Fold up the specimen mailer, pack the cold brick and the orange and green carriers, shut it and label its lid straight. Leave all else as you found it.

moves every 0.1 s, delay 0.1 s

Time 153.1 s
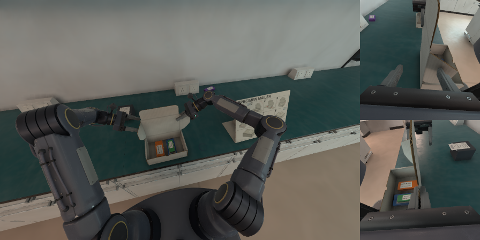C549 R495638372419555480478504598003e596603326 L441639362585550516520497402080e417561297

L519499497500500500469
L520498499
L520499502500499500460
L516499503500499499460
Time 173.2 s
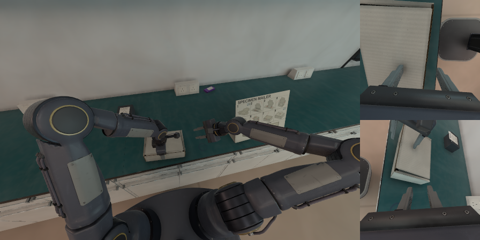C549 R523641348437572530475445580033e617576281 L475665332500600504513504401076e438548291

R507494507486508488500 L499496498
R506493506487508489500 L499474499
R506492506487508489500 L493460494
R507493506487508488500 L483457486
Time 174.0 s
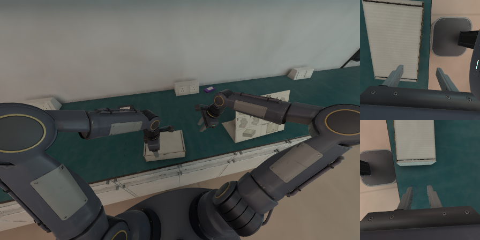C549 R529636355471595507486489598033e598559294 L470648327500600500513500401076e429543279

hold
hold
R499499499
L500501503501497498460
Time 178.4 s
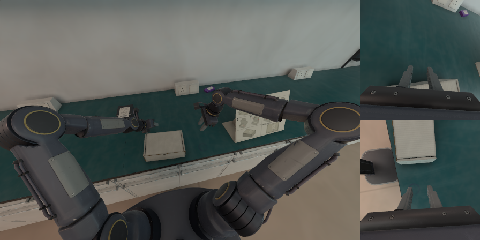C549 R530636355473596505487492599033e596559296 L458657376534573560592461496033e413558292

hold
hold
L495499503501496497500
L491499507502492495500
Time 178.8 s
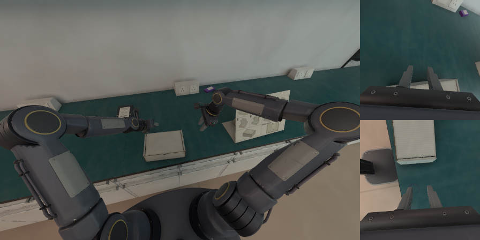C549 R530636355473596505487492599033e596559296 L459656376534572560592460496033e413558292

L487499510502489493500
L485499511502488491500
L483498512503487491500
L483498511503487491500
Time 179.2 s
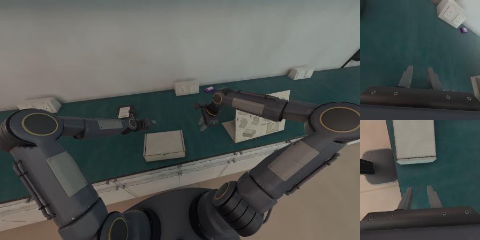C549 R530636355473596505487492599033e596559296 L453656381531567568586450510033e408561292

L486499509503489492500
L487499507503491493500
L487499506503492494500
L486498506503491494500
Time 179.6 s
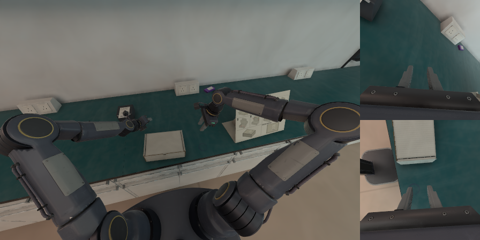C549 R530636355473596505487492599033e596559296 L446656385527560575577440521033e403566292

L484498507503490492500
L481498508504489491500
L479498508504489491500
L479498507504488491500
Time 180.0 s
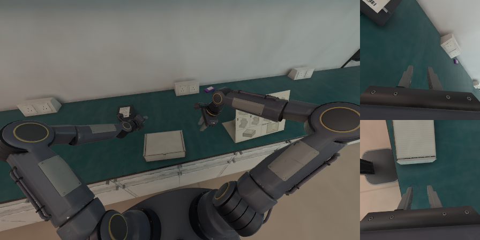C549 R530636355473596505487492599033e596559296 L439656389521554582565430529033e396571291

L482498506504489492500
L484498504504492493500
L485498503503493494500
L484499503503492493500
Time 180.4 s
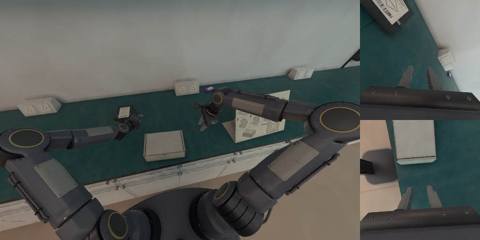C549 R530636355473596505487492599033e596559296 L431655392515547587551421534033e390577290

L482498504504490492500
L477498503505489491500
L476498503506489491500
L476498502506489491500
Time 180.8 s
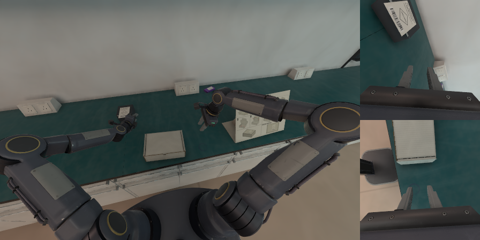C549 R530636355473596505487492599033e596559296 L422655393507540591536414535033e385583288

L479498501505491492500
L482498500504492494500
L484498499504493494500
L483498499505493494500
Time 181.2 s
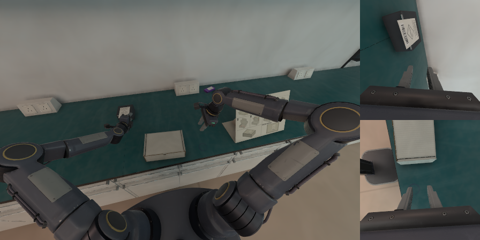C549 R530636355473596505487492599033e596559296 L413654394498534594521408533033e380589285

L479498499506491493500
L476498498506490492500
L479498497506492493500
L482498496505493494500
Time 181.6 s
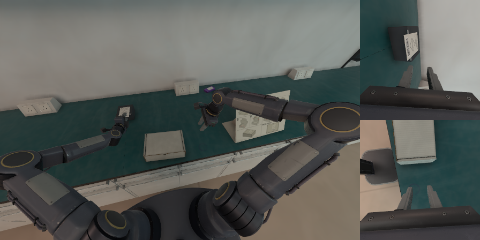C549 R530636355473596505487492599033e596559296 L404654394489526596507404527033e376596282

L483499496505493494500
L484501497505494495500e494518495
L490518498503496497500e495528499
L497532499e498534504
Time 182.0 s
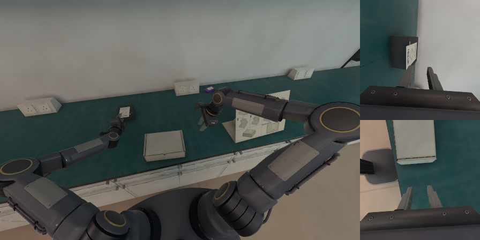C549 R530636355473596505487492599033e596559296 L397655393482521596496402521033e372602278

L500526499e499525503
Re502502502 Le500509501
hold
hold
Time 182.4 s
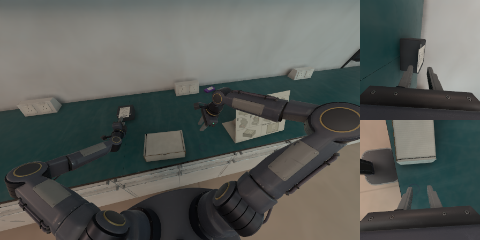C549 R530636355473596505487492599033e597559296 L396664393481521596496402520033e372612279

L501499499
hold
L499502510
L495506530
L493508536
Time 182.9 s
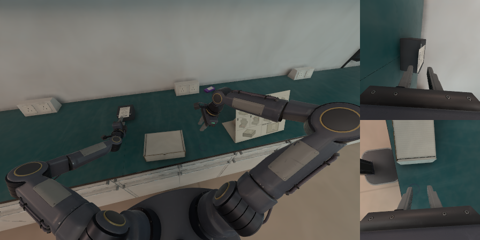C549 R530636355473596505487492599033e597559296 L396664395481521596496402520033e372613280

L495505526
L497502512
L499500503
hold
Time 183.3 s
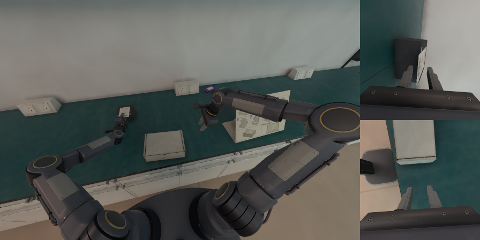C549 R530636355473596505487492599033e597559296 L394667406481521596496402520033e377617287

L500499499500500500467
hold
hold
hold
hold
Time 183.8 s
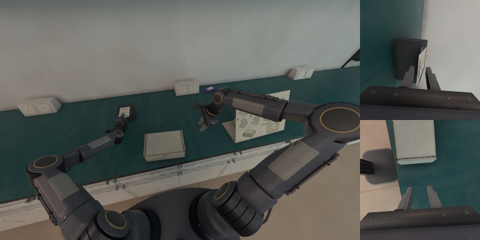C549 R530636355473596505487492599033e597559296 L394667407481521596496402520019e377617287

hold
L501499499
L501495499
L501485498
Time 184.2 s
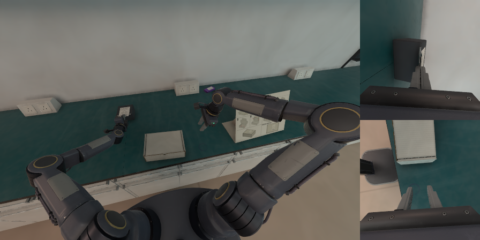C549 R530636355473596505487492599033e597559296 L394666407481520596496402520000e377617287

L502468490
L503459483
L502471487
hold
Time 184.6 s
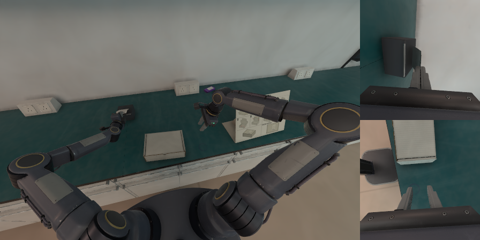C549 R530636355473596505487492599033e597559296 L395653402481521596496402520000e375605284

hold
hold
hold
hold
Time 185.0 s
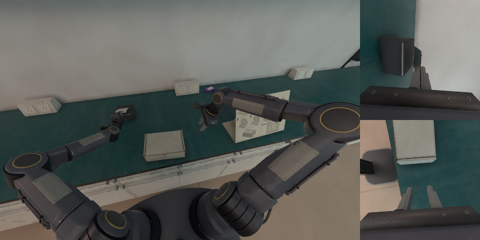C549 R530636355473596505487492599033e597559296 L395653402481521596496402520000e375603284

L519494486
L538489474500501500500
L546487468499501500500
L545488468
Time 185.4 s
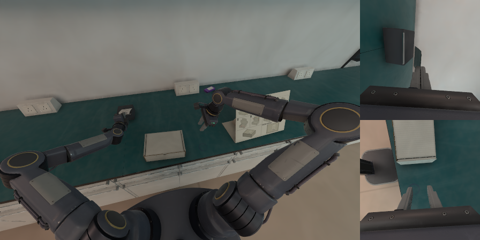C549 R530636355473596505487492599033e597559296 L405650395482521596496402521000e376600283

L545489469499501500500e505491504
L545489469e506494507
L544490469500501500500
L546491469
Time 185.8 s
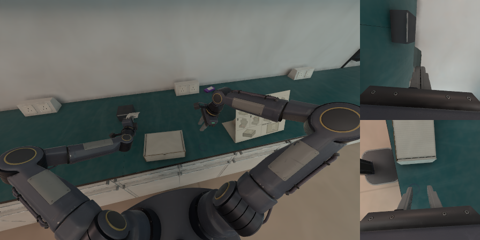C549 R530636355473596505487492599033e597559296 L424645382483522596496403522000e378595285

L546494468500501500500
R497500500500500499467 L546497468
R482503502500500496500 L545501468499501500500
R466506506499501493500 L545504469
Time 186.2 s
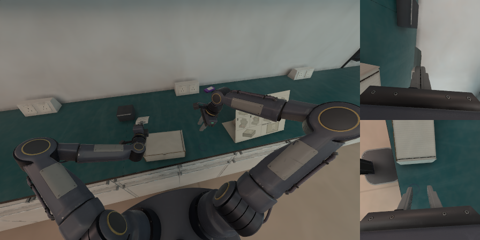C549 R528636355474597505487492599033e596559297 L444643369485522596496403522000e384594293

R459506507498501491500 L544507470
R459506507498500491500 L544508470500501500500
R459506507499500492500e463513538 L544508469e541526534
R459507506499500492500e460514535 L543508469499501500500
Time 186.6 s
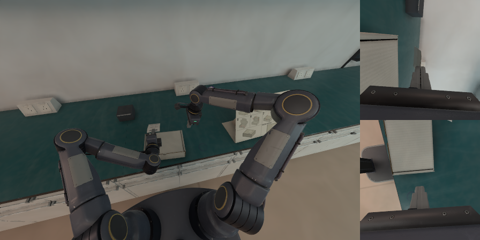C549 R511640359487599501487497599000e583562313 L463647355486523596497403523000e398601308

R465506505499500492500e461511528 L538507473
R469504504500500493500e464510523 L534507476500501500500e551500522
R474504504500501495500 L528506480e561465516
R485503502 L516502488e544463507
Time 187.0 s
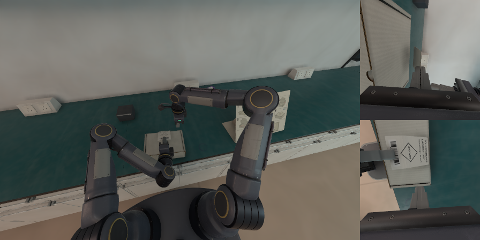C549 R496642361498600500487500599000e567567326 L479650344488524596497403524000e419609320

R495500500500500499500 L505499496e517484500
hold
hold
hold
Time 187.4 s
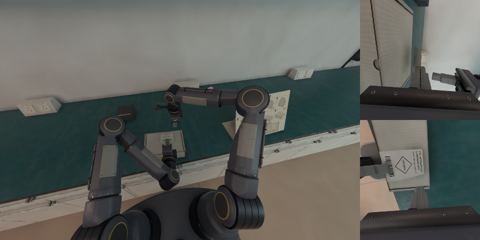C549 R493643362500600500487500599000e562568328 L482650342488524596497403524000e431599322

hold
R501499498
hold
hold
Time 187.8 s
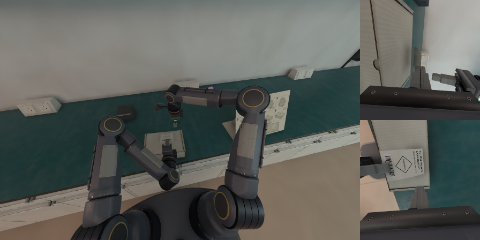C549 R493643362500600500487500599000e562568328 L482650342488524596497403524000e431599322

hold
R487512496 L500509498e505500502
R474524492 L499519497499501500500e514499501
R468532491 L500521495497501499500e515498501
R471533491 L500518492495500499500e512496501
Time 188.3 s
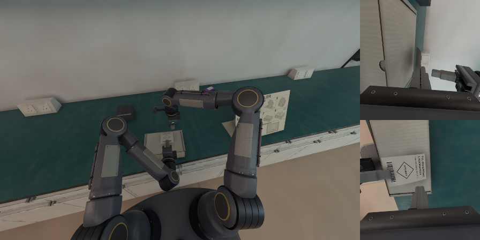C549 R488648360500600500487500599000e558571331 L482654342488524596497403524000e434599322

R482533493 L501516491494500499500e510499500
R494528496 L500513493495500500500e506500500
R499523497 L501508496497500500500e501499501
R501517498 Le501498500
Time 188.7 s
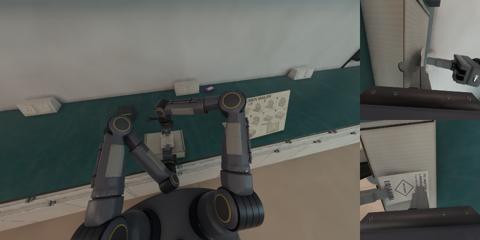C549 R480662358500600500488500599000e550578336 L482662339489531594496405531000e438598322

R500509499 L500499499
L500497499500500500517e501491499
Le504493498
hold
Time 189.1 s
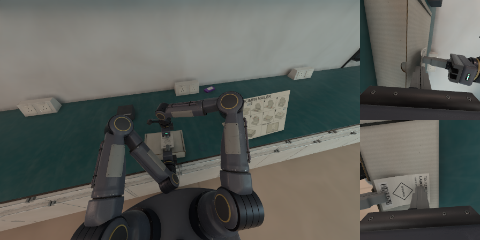C549 R480666358500600500487500599000e550580337 L482662340489532594496405532000e439597322

R501504499500501500500
hold
hold
L500499498
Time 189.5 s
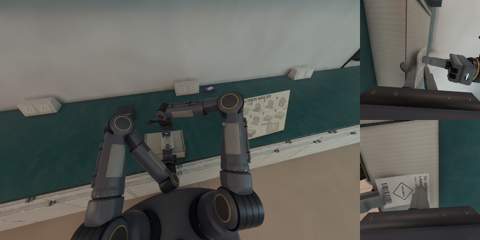C549 R480666358500600500488500599000e550579337 L482662339489532594496405532017e440596322

L500497493e507493499
L501495487e516487498
L502493481e523486497
R501503498 L503490478e525485496
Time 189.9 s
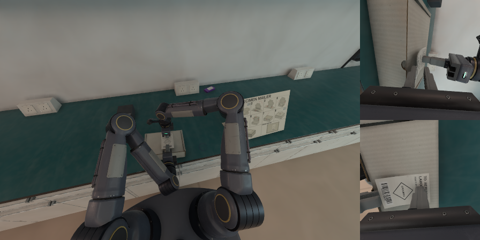C549 R480666358500600500488500599000e550579337 L482661337489532594496405532017e443593322

R501496494 L502481483e519472491
R502490488 L501475491e511461485
R502491480 L500482495e504471488
R503498475 Le500489496
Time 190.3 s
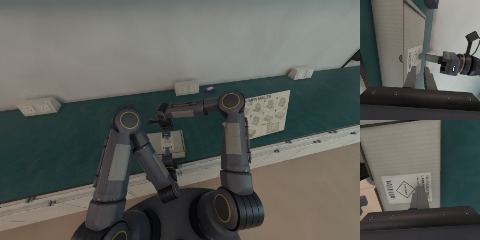C549 R480664355500600500488500599000e550578335 L483654330489532594496405532017e452582317

R502507483 L500499499
R501511493
R501501493
R501489487
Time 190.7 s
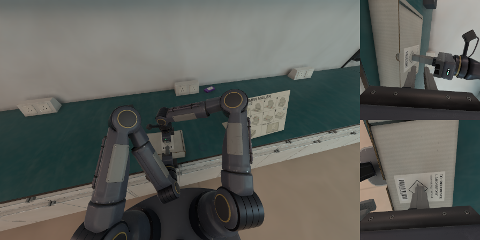C549 R481666349500600500488500599000e551576335 L483652329489532594496405532017e452579316

R502491479
R502498475
R502507483
R501510493
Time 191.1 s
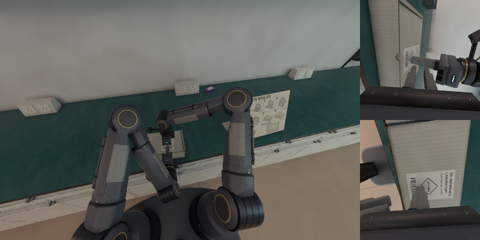C549 R482664341500600500488500599000e552572332 L483652329489532594496405532017e452579316

R500496498
R502479500500500500540 L499497500500500500540
R517470503500500500540 L495484501500500500540e492473486
R534470506500500500540 L490470503500500500540e486449470
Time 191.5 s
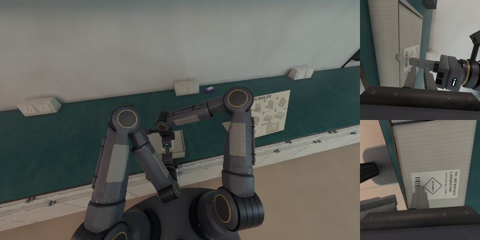C549 R483662340500600500488500599000e553570331 L483652330489532594496405532017e452579316

R543469507500500500540 L488463504500500500540e478443461
R542470507500500500540 L488464504500500500538
R542470508500500500540e536486473 L487463505
R540471508499500500540 L489467504
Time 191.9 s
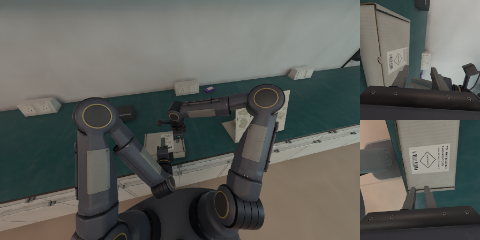C549 R499649343500600500488500599026e569562321 L478638332489532594496405532057e443558302

R542470508 L493478503
R540471507
R525482504
L500500499
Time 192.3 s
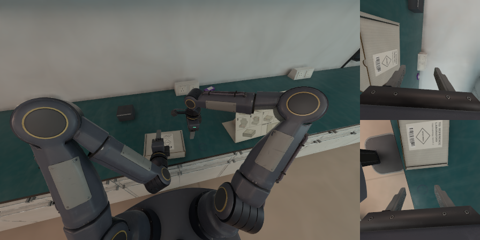C549 R517636347499600500488500599066e581556308 L475628334489533594496405532066e433549291

hold
hold
hold
hold
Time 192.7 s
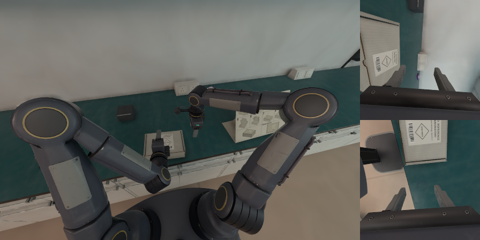C549 R519635347499600499488501599066e582555306 L475628333489533594496405532066e433549291

hold
R499500499
hold
hold
hold
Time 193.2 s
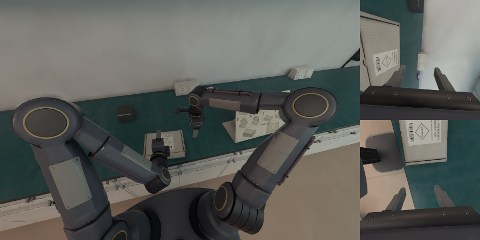C549 R519635347500600499488501599066e582555306 L475628333489533594496405532066e433549291

hold
hold
hold
hold
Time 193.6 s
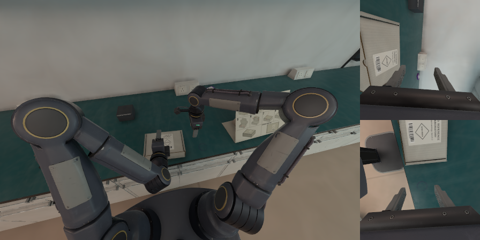C549 R519635347500600499488501599066e582555306 L475628333489533594496405532066e433549291

hold
hold
hold
hold
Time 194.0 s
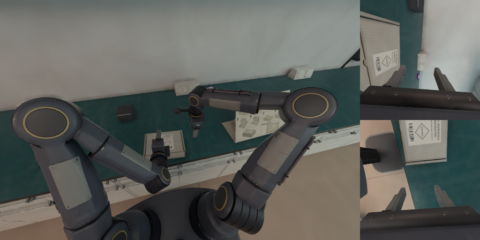C549 R519635347500600499488501599066e582555306 L475628333489532594496405532066e433549291

done
